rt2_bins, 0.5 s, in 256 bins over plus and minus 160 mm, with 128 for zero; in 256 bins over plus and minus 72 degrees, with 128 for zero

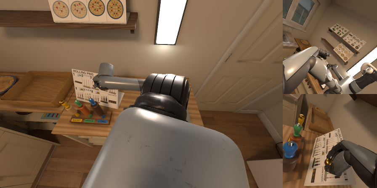R 481 -414 283, 0 1 -100, 95 -31 0, 20, tips 17 28 123, 25 65 124, 6 64 124, -14 43 56. L 169 294 835, -27 -93 -24, -96 28 -1, 96, tips 17 13 122, 29 -106 123, 6 -107 125, -18 -107 121. Base. Head -71 54. Camera 74 -69 835, 19 -56 -81, -95 -32 0

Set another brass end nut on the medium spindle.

0 176 171 145 127 128 164 242 128 128 128 128 128 128 128 128 128 128 128 128 128 128 128 128 128 128 0 128 128 128 128 128 128 128 128 128 128 128 128 128 128 128 128 128
